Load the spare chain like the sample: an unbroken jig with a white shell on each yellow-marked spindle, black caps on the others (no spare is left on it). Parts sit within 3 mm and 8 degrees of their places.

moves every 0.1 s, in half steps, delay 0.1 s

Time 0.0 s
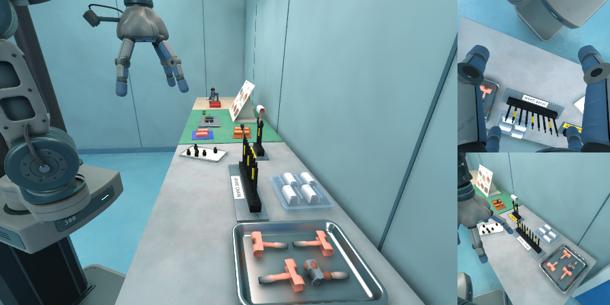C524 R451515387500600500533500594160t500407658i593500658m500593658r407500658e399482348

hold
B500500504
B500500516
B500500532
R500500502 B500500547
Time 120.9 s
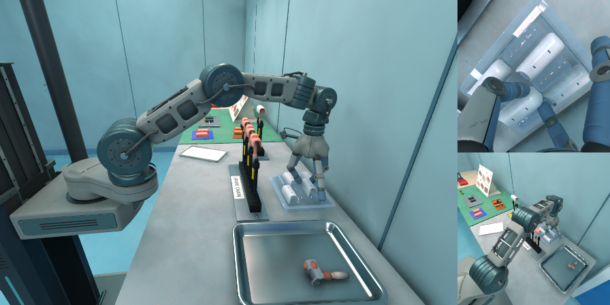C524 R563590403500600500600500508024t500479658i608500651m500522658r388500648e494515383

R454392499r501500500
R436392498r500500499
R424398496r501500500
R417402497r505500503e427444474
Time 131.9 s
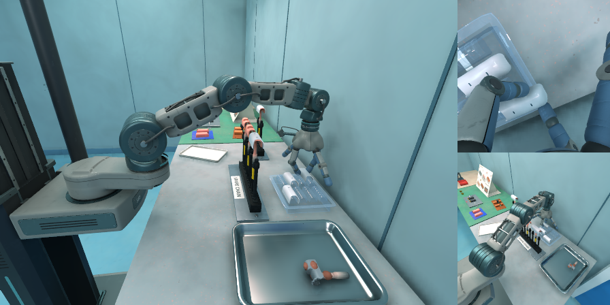C524 R569597427500600500593500537026t500478657i621500641m500523657r379500641e501523404

Ri493500505r507500505
Ri493500505r507500505
Ri494500504r506500504
Ri494500504r506500504
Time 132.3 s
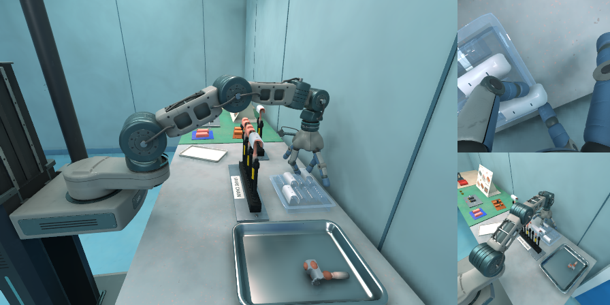C524 R569597427500600500593500537026t500478657i612500647m500523658r388500647e501523404

hold
R500486500
R500466500
R492438501
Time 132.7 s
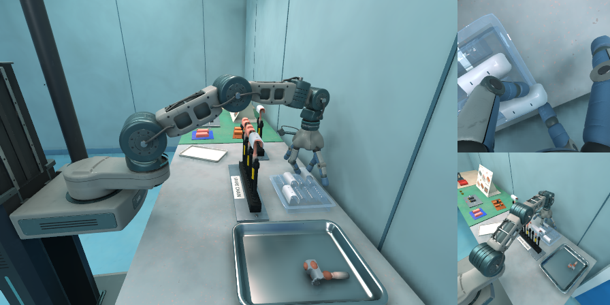C524 R569595427501600500593500537026t500478657i608500650m500523658r392500650e501523404

R481412505
R464398512e472454496
R444398519500500502500e459442493
R429404523
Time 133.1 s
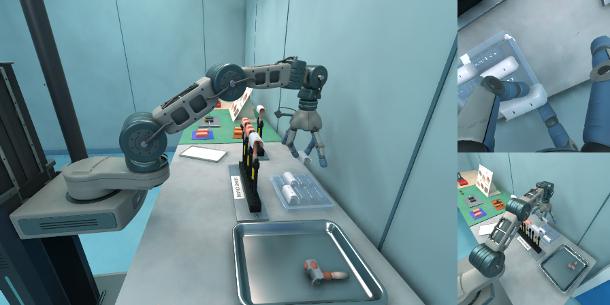C524 R564577429501600500593499537026t500478657i608500650m500523658r392500650e497515403

R421408526
R414414529e439440488
R410420530e435442490
R406424530e427438498
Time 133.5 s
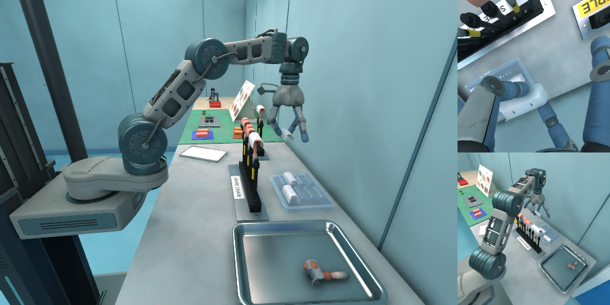C524 R547558434501600500593499537026t500478657i608500650m500523658r392500650e485501402

R404428533e419438515
R401438535e408444528
R401448535e402452545
R412468530e408466542
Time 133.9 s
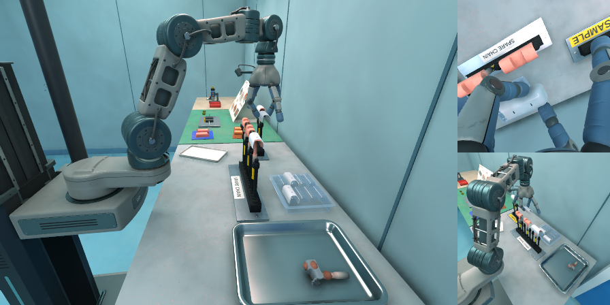C524 R528544441501600500593499536026t500478657i608500650m500523658r392500650e468489403

R429490525e431482525
R458514511500502502500
R483524503
R496522501
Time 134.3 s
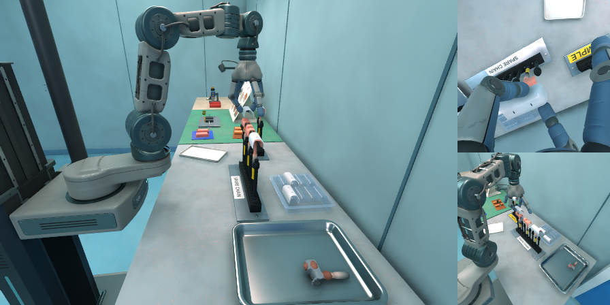C524 R515542445501600500593499536026t500478657i608500650m500523658r392500650e453484408

hold
hold
hold
hold
R500504500500496500500
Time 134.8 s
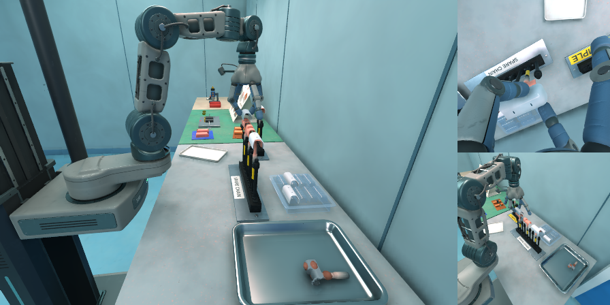C524 R515544445500600500593500536026t500478657i608500650m500523658r392500650e453484408

R500508500
R500510500
R500508500500498500500
R500506500
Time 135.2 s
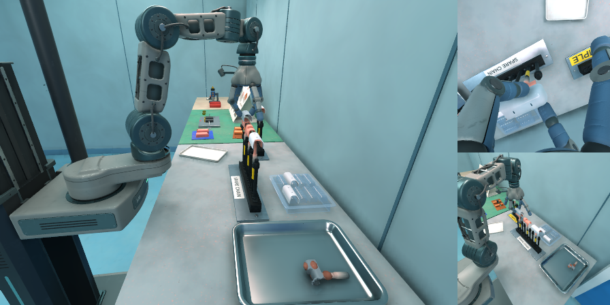C524 R515546445500600500593500537026t500478657i608500650m500523658r392500650e453484408

R500508500
R500510500t500504499i499500501m500491497r501500501
R500510500
R500510500
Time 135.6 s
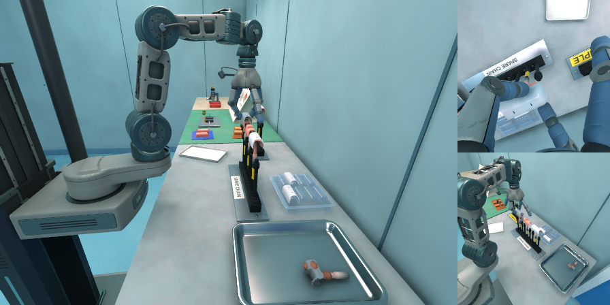C524 R515548445500600500592500538026t500478658i608500650m500523658r392500650e453484408

R500510500
R500510500
R500510500
R500510500
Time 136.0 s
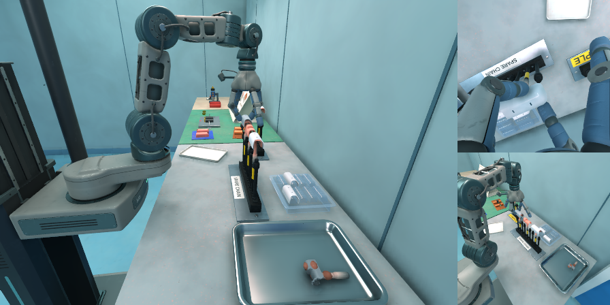C524 R515550445500600500592500538026t500477658i607500651m500522658r393500651e453484408

R500510500
hold
hold
hold
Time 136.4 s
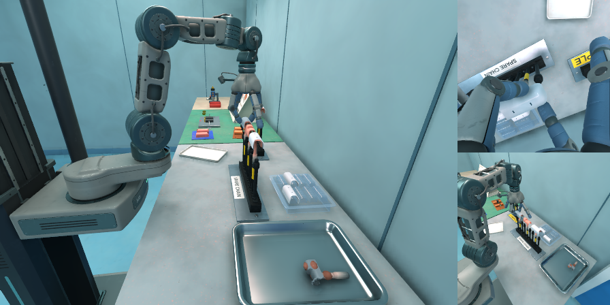C524 R515552445500600500592500538026t500477658i607500651m500522658r393500651e453484408

Rt500503499m500495498
Rt500501500m500499500
Rt500498500m500502500
Rt500496500m500503500
Rt500494499i502500499m500506499r498500499
Rt500496499i509500494r491500494
Rt500499500i512500491m500503500r488500491
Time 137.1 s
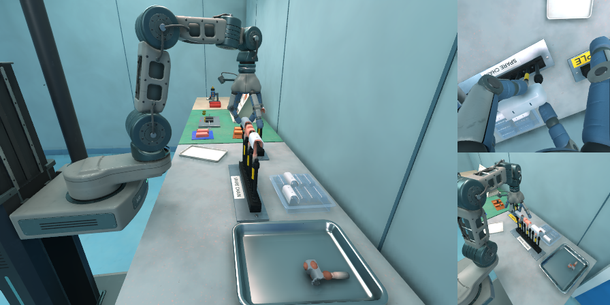C524 R515552445500600500592500538034t500473658i607500651m500525658r393500651e453484408

Rt500501500i510500492m500501500r490500492
Ri509500493r491500493
Ri506500495r494500495
hold
